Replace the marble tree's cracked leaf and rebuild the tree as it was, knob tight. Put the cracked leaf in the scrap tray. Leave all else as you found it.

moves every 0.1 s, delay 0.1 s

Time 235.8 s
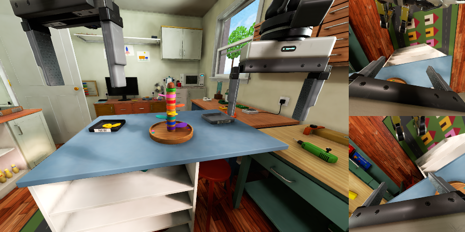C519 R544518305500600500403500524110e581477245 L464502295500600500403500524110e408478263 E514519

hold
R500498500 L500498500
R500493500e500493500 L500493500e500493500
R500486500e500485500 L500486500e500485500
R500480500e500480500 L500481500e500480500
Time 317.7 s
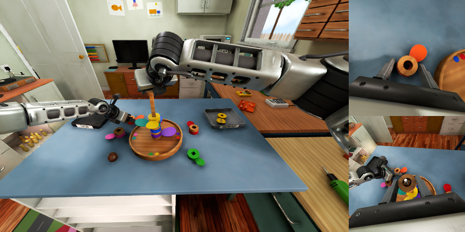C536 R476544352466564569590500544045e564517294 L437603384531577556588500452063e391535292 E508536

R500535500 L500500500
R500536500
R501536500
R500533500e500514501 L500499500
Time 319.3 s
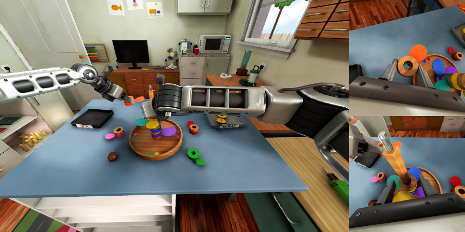C536 R478565350466564569590500544061e566529296 L444567378538577552580500440048e388523288 E508536

R523487488499497499500 L518467486500507500500
R535500494497496498503 L520468485500508500500
R541513502496495498500 L521470485500508500500e503487500
R542521506496493498500 L521471484500508500500
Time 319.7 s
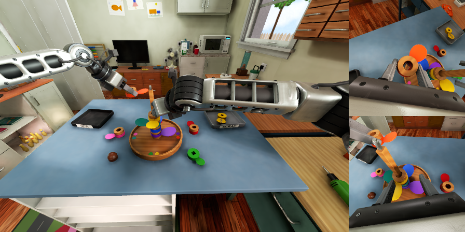C536 R491563346464567565587500549064e581527291 L453551371544577547572500431048e388518287 E508536

R543525508496493498500e537508483 L521472483500508500500
R544525509496493498504e533506482 L523473482500507500500
R544524509497494498500 L524474481499507499500
R544524508497494497500 L525475481499508500500
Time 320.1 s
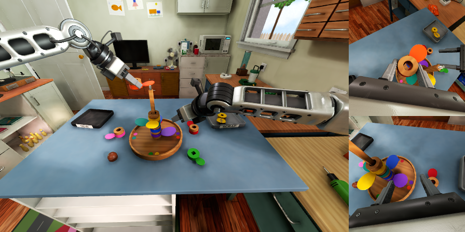C536 R508572349460571558582500557068e593529286 L462540364548577542565500424048e390514287 E508536

R544525508496493497500 L525475480500508500500
R542525509497493497500 L525477480500507500500
R532527511498495498500 L524483480500507500500
R520527512498496498503 L523491482500507499500
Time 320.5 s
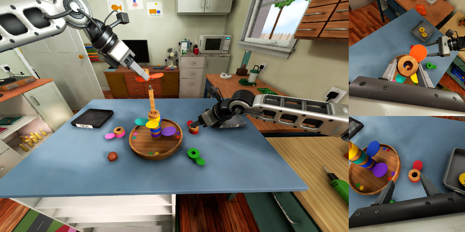C536 R526583353457575551576500565068e603533278 L473530356553577536556500417048e393510289 E508536

R508522510 L515501489500504499500e502496501
R500514507 L506509495500502500500
R498506504 L502508498
R499502501
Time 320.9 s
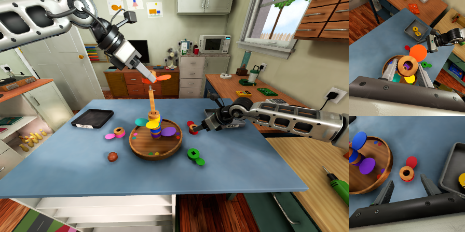C536 R529591357457576548574500567071e602538278 L478531351555577533551500414048e394508289 E508536

hold
hold
R500500500
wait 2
R498503502500499500497 L499504500
R496508504500499500492 L499508500
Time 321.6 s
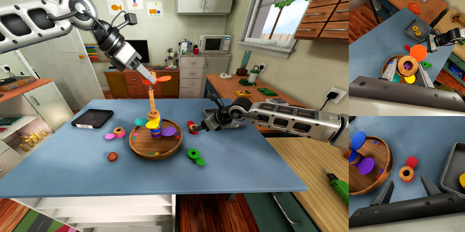C536 R529592357457576548574500567071e602538279 L478532351555577533551500414048e394509290 E508536

R492514508 L500511501
R491518511 L500512501
R490518511 L500513500
R492516509 L500512500
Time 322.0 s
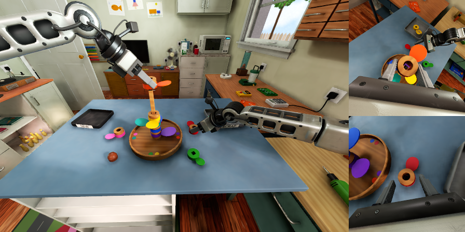C536 R526598361457576548574500567063e598541281 L478537352555577533551500414048e393510289 E508536

R494511507 L500511500
R496508505 L500513500
R498504502 L499521500
R500502501500501500480 L500527500
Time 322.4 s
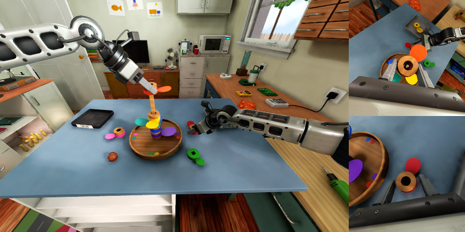C536 R523603363456576548574500567063e593544284 L478542351555577533551500414048e392513290 E508536

R500500500 L500531500
L500533500
L500533500e498507500
R500499500 L500530500e498507500
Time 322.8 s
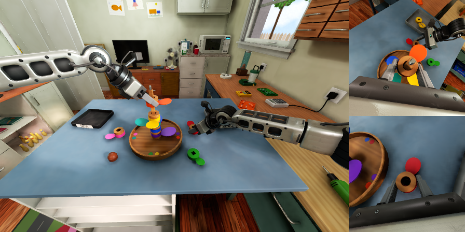C536 R523603363457576548574500567049e593544284 L478558351555577533551500414048e391518289 E508536

R500494500500500500493 L500522500e499507501
R500486500 L499515500
R501475500500500500504 L499507500
R500466500e503481501 L500503500500500500517
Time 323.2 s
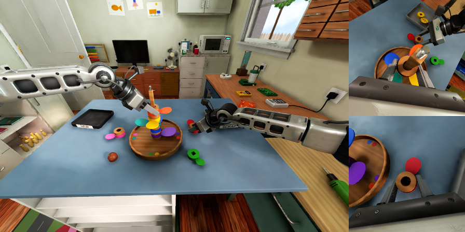C536 R523599363457576548574500567049e593543284 L478565351555577533551500414048e390521290 E508536

R497462499e502477502
R494460499 Le500501500
R490460497499502500500 L500498501
R485458497500503500500 L500496500
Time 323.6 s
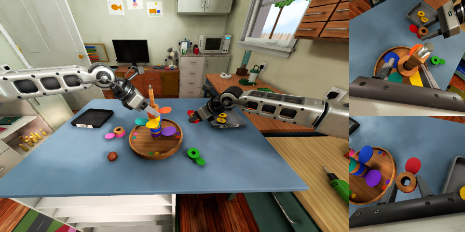C536 R522582363457576548575500566049e595534284 L478565351555577533551500414065e390521290 E508536

R482462495500503500500 L496495497
R481461496500503500500 L492489495
R480462495500503500500 L486481492500499500500
R478463494500503500500 L478479491500498500500
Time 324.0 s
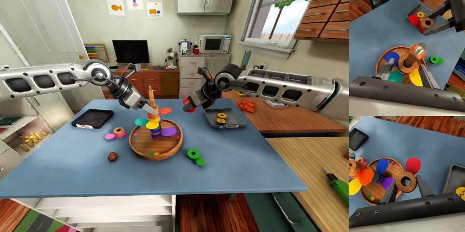C536 R514565361460577550578500563049e591525286 L476562350555577533551500414065e389520288 E508536

R476464494500503500500 L466492492500494500500
R475465494500503500500 L457510495500490500500
R473467493500503500500 L454523498500488500500
R472468493500503500500 L454530500499487500503
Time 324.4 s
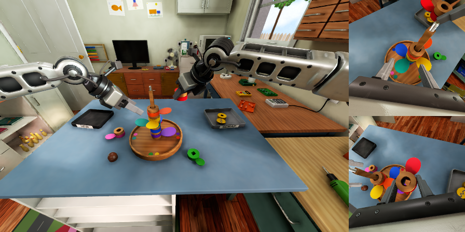C536 R503550359462577552581500559049e584516288 L460561347551576539561500420065e381522278 E508536

R470470493500503500500 L453532501499487500500
R469471492500503500500 L453533501500487500500
R468472492500503500500 L453532501500486500500
R468474492501503500500 L454532502500486500500
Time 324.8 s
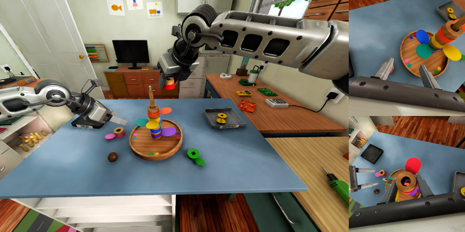C536 R490537355465577553583500555049e573508290 L440575348543577548575500434068e374529265 E508536

R468480492501503500500 L462533505500488501500
R470488492500502500500 L472533508500491501500
R481500495 L486526509500495500500
R492509498 L498516507500498500500
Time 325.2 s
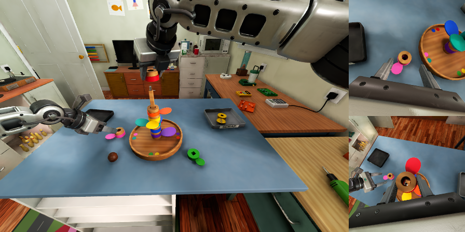C536 R477529352467577555585500552049e560502290 L425589350534577554585500447068e372532259 E508536

R499509500500501501500 L502507504
hold
R500500500500500500500
hold
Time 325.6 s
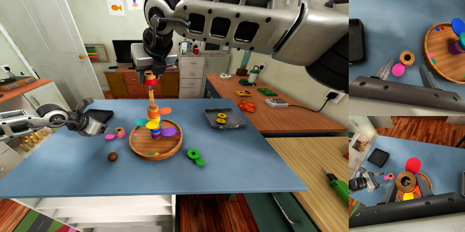C536 R476532352467576555586500551049e559502291 L425592352534577554585500447068e372532261 E508536

hold
hold
R500504500 L502503503
R501508500 L504508506500500500495
R501511500 L506515509
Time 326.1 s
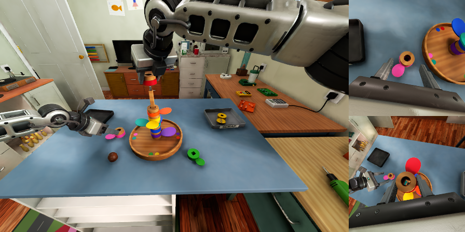C536 R476533352467576555586500552049e559503291 L426592353534577554585500447068e372532262 E508536

R500512500e502504501 L507519512500500500496e507498519
R500513500 L507518512
R501512500 L506514511
R500511500 L504512507
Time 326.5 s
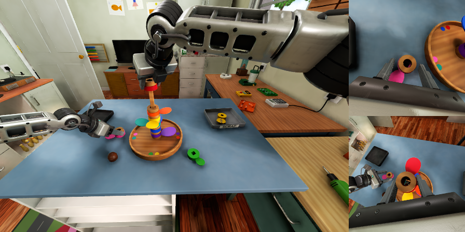C536 R476539352467576555586500552049e560505291 L429600358534577554585500447062e376532270 E508536

R500513500 L503508505
R500520500 L501504503
R500526500 L501501501500500500480
R500530500
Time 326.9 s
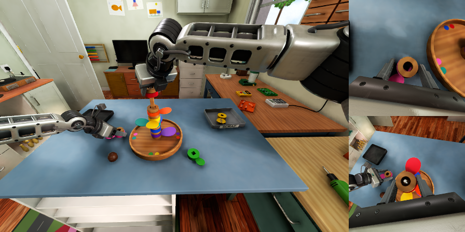C536 R476546352467577555586500552049e560507292 L430603359534577554585500447062e377532272 E508536

R500530500
R500523500
R500514500 L500499500
R500506500 L500494500500500500492
